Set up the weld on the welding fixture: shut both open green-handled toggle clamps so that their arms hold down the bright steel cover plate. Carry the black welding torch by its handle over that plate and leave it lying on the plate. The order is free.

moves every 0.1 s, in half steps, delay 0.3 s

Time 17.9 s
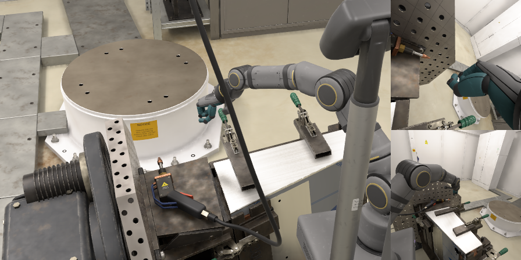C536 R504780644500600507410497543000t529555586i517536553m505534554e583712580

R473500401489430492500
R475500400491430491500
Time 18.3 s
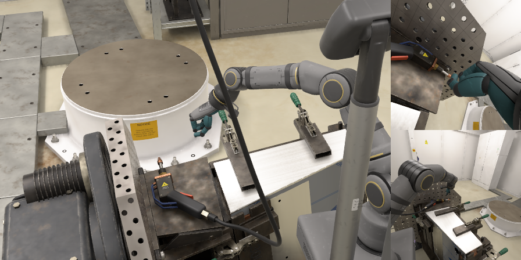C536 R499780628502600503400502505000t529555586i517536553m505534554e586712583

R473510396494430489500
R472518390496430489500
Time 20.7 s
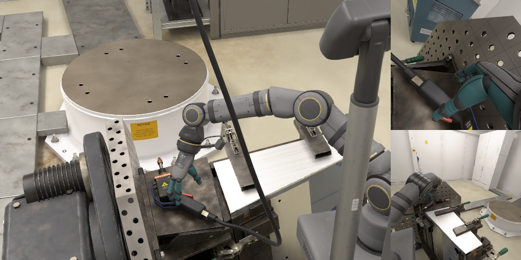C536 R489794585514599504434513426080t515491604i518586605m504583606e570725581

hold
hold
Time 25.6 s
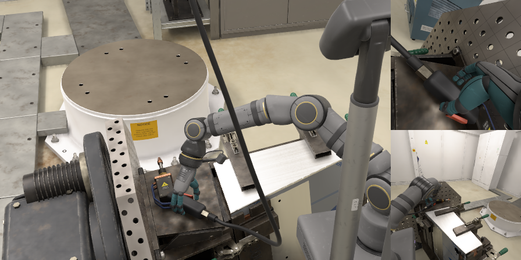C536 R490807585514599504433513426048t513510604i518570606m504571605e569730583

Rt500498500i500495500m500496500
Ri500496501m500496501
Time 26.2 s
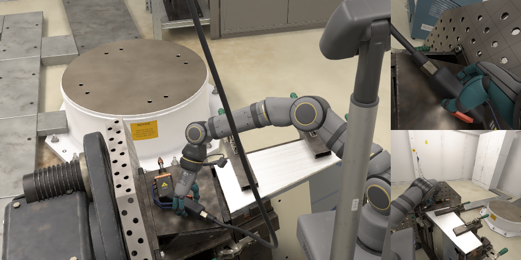C536 R490809585514599504433513426038t513513604i518562605m504565605e569731584

Rm500498500
Rt501510499i500493498m500498499
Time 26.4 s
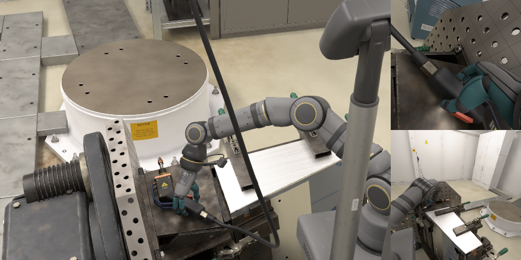C536 R490809585514599504433513426037t513512604i518561606m504562605e569731584

Rt502521496i500485496m500494498
Rt503531491i499479493m500490496
Rt503530490i499478492m500490496
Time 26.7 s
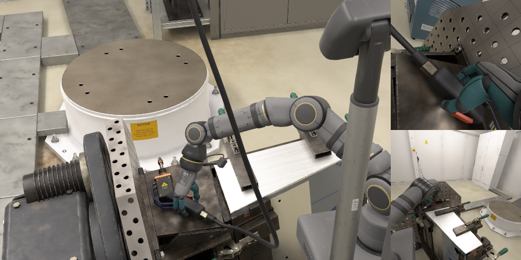C536 R490809585514599504433513426036t512512604i518561606m504560605e569731583

Rt503531489i499477492m500488496
hold
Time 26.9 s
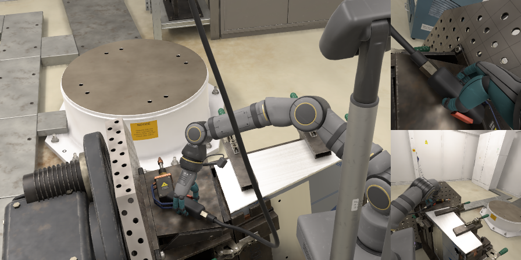C536 R490809585514599504433513426030t513517604i518559605m504560605e569731584

R501494502
R501476502501502502500
R501450502
R500414500
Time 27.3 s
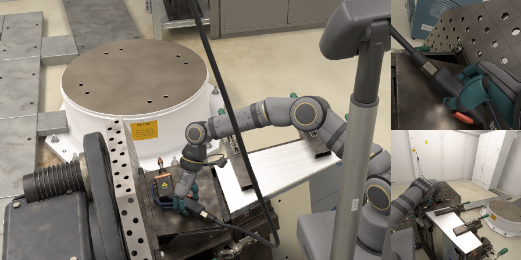C536 R490809585514599504433513426028t513518604i517558605m503559605e569731584

R499388498500504500500
R504366500500506500500
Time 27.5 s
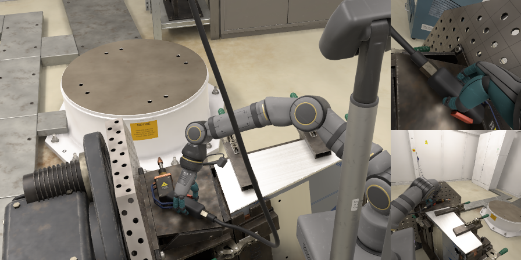C536 R490808585514599504433513427028t512518604i517558605m503559605e569731583

R514360501501510502500
R540366510501518502500
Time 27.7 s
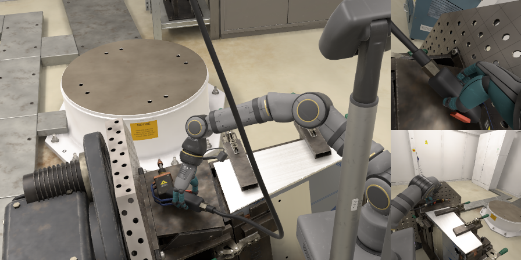C536 R490802585514599504433513427028t511517604i517558605m503559605e570728583

R564382518504528503500
R592408527505540502500
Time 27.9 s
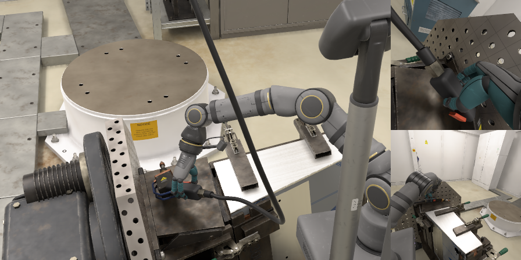C536 R490792585514599504432513428028t511517604i517557605m503559605e571724581

R613436532505546502500
R627460536505550502500t508532489
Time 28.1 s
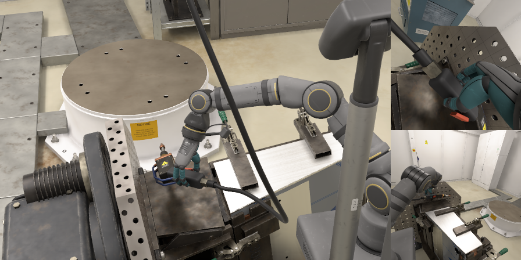C536 R493781586513599504428513432028t510518604i517557605m503559605e575718580

R629472537505550502500
R630478539507552501500
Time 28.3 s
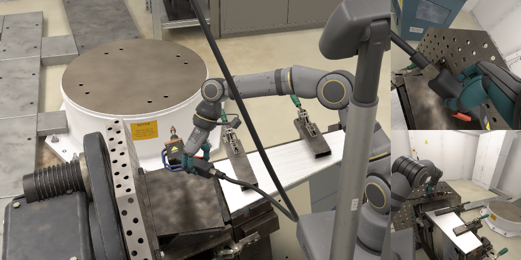C536 R500774588513599504421513440028t509518604i517557605m503559605e582710578

R630480539506550499500
R625488537506548499500
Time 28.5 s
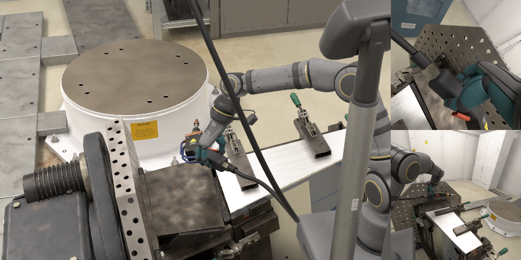C536 R510771591513599504413513452028t510517604i517557605m504559605e592702573

R616496533504542500500
R602514529504534498500
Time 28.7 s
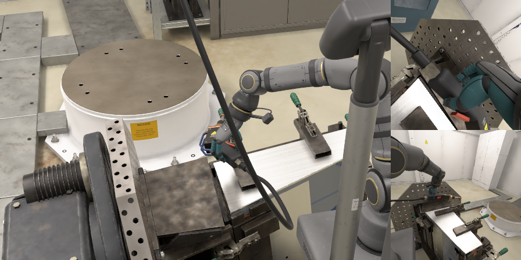C536 R521770594513599504407513465028t511517604i517557605m504559605e599696566

R588530523504526498500t508532488
R570540516502518499500
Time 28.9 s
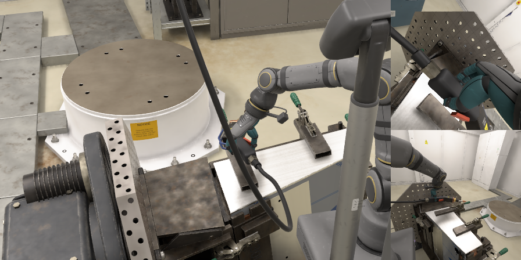C536 R531770597513599504404514478028t511517604i517557605m504559605e604693558

R552538513502512499500
R532524508
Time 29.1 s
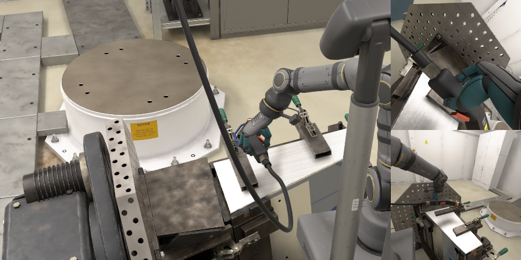C536 R539771599514599503402514487028t511517604i517557605m504559605e606691551

hold
hold
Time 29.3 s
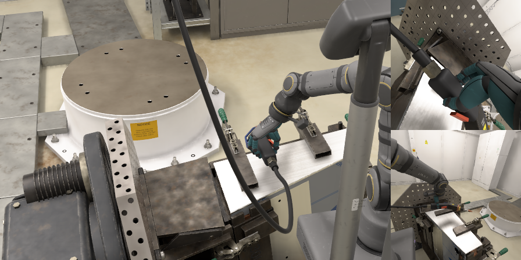C536 R545775600514599503401514492028t511517604i517557605m504559605e607690548

R502494499500502500500
hold
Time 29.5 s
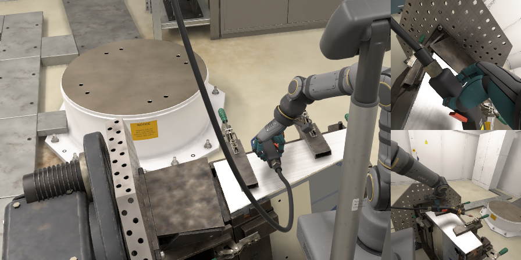C536 R547778601514599503401515493028t512517604i517557605m504559605e607690548

hold
hold
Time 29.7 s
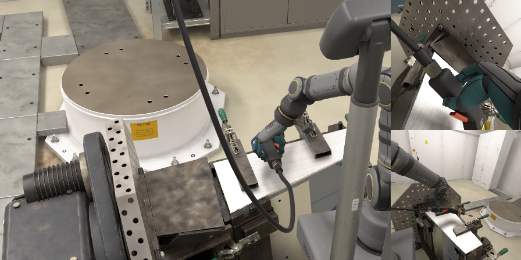C536 R548778601515599503401515493028t512517604i517557605m504559605e607690549

hold
hold
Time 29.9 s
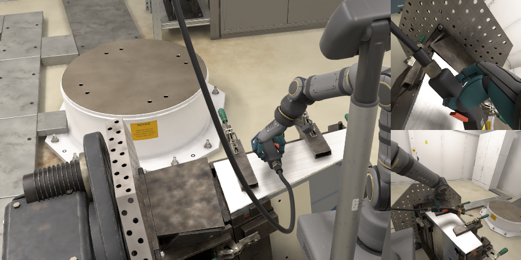C536 R548778601515599503401515494028t512517604i517557605m504559605e607690548

R503516501
R505540502
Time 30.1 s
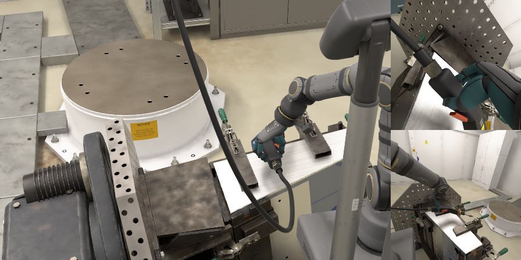C536 R548778601515599503401515494028t512517604i517557605m504559605e607690548

R508560502
R510564501
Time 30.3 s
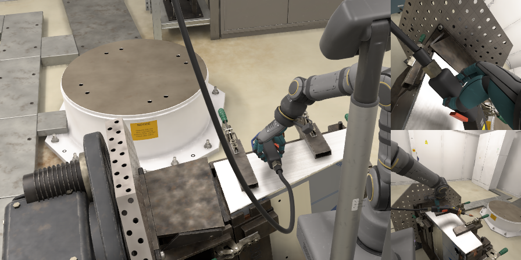C536 R548778601515599503401515494028t512517604i517557605m504559605e607690548

R510558501
R510554501
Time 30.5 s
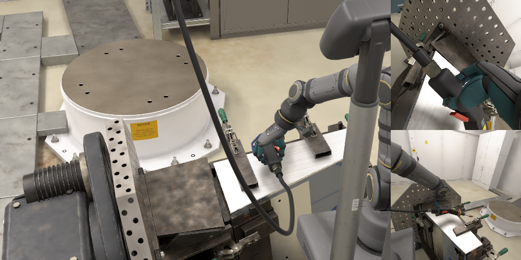C536 R548782601515599503401515494028t512517604i517557605m504559605e607691550

R508546502
R507542501t506525492i500483494m500492497
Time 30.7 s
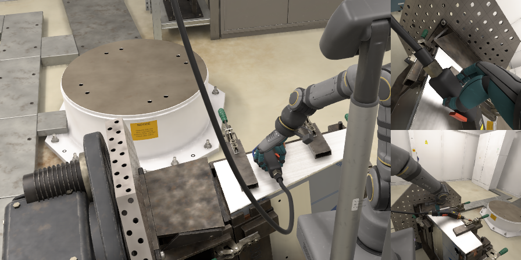C536 R549788601515599503401515494028t512517604i517557605m504559605e607691554

R505528502t502509499i500494499m500497500
Rt499500500i500501500m500501500
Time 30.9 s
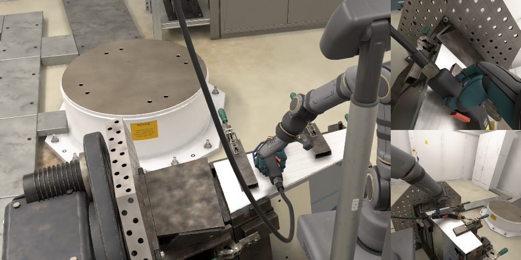C536 R549793601515599503401515494028t512517604i517557605m504559605e607692558

Rt499499500m500502500
R503502501t500499500i499502500m500502500
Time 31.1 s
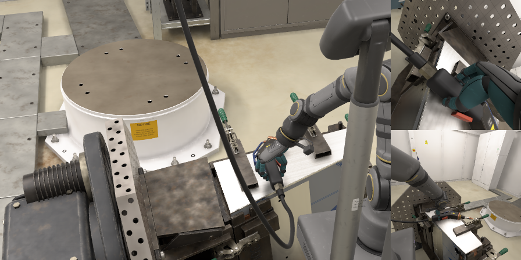C536 R550796601515599503401515494029t512517604i518557605m504559605e607693561

Rt500498500i499502500m500502500
Rt500495499i500505500m500505500
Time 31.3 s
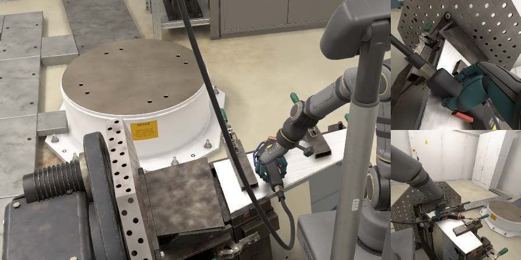C536 R550797601514599503401515494032t512515605i518559606m503560605e607693562

Ri500507500m500507500
Rt501498500i501505500m500504500
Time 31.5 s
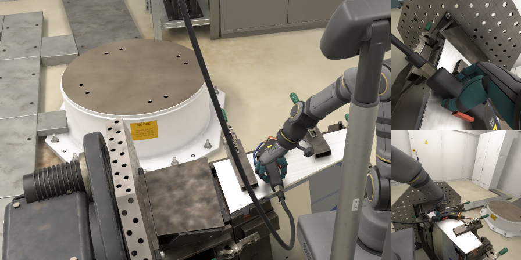C536 R550797601515599503401515494033t512515605i518560606m503561605e607693562

Rm500501500
R501496502t501501501
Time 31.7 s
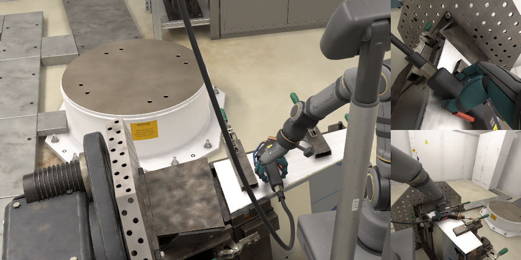C536 R550797601515599503401515494039t512512604i517563606m503564605e607693562

R498478501t500501500
R496456500t500498500i500503500m500503500
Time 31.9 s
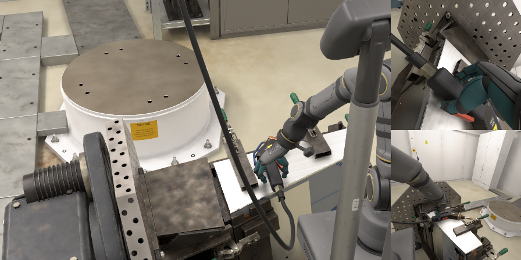C536 R550797601515599503401515494043t512511604i518566606m503567605e607693562

R492430502t500492500i500509500m500509500
R491414505t500487500i500514500m500514500
R492400515
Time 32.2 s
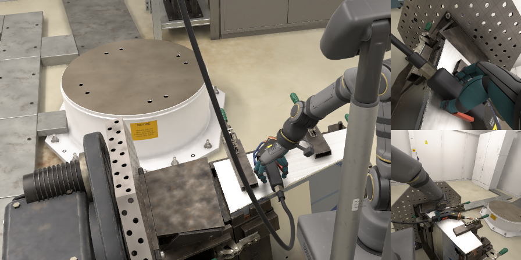C536 R550797601515599503401515494043t513511605i518566606m503566605e607693562

R494392526
R496390534
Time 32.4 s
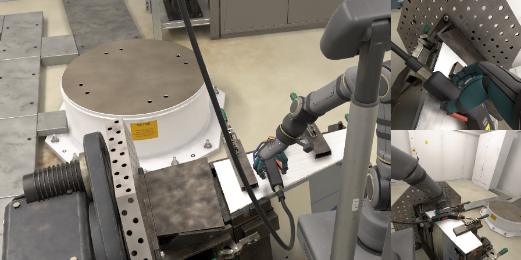C536 R549792601515599503401515494049t512509605i518570606m503570605e607692558

R496394539
R499412535
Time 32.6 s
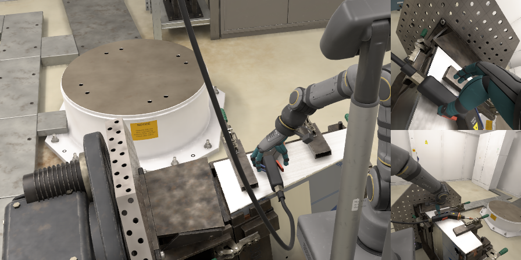C536 R548784602515599504401515494066t512500605i518579606m503579605e607691553

R499432528
R501460518
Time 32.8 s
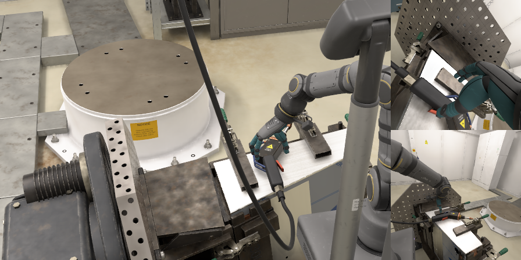C536 R548775604515599504401515494070t512498605i518581606m503581605e607691550

hold
hold
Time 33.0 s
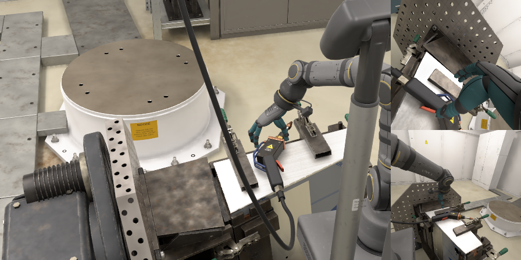C536 R547767607515599503401515494070t512498605i518581606m503581605e607690549

hold
hold
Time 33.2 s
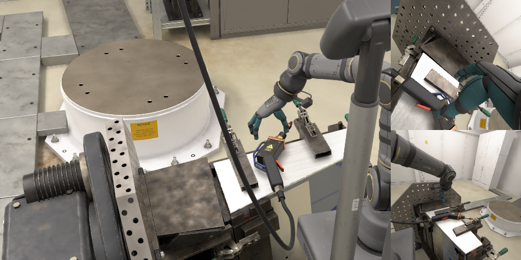C536 R547763609515599503401515494070t512498605i518581606m503581605e607690549

hold
hold
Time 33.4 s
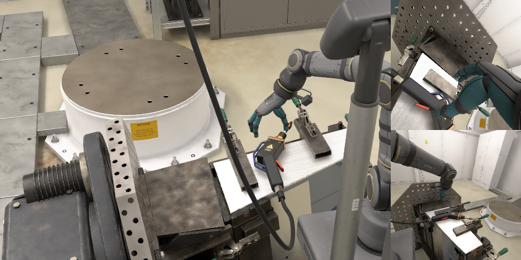C536 R547762610515599503401515494070t512498605i518581606m503581605e607691550

hold
hold
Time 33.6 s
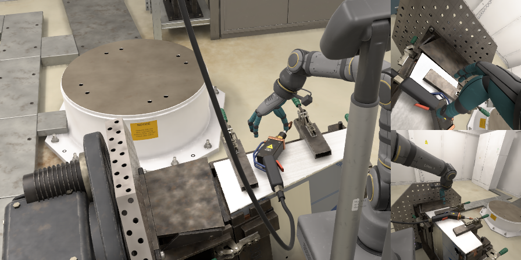C536 R547762610515599503401515494070t512498605i518581606m503581605e607691550

hold
hold
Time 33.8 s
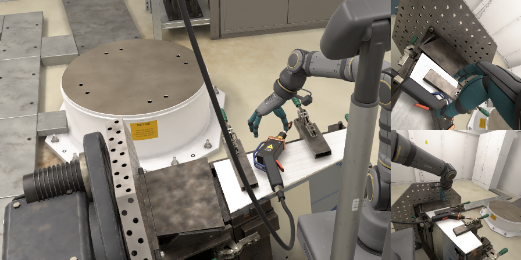C536 R547762610515599503401515494070t512498605i518581606m503581605e607691550

hold
hold
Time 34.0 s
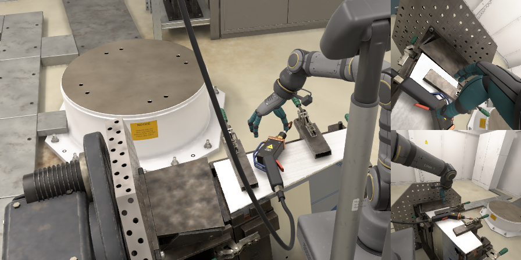C536 R547762610515599503401515494070t512498605i518581606m503581605e607691550

done
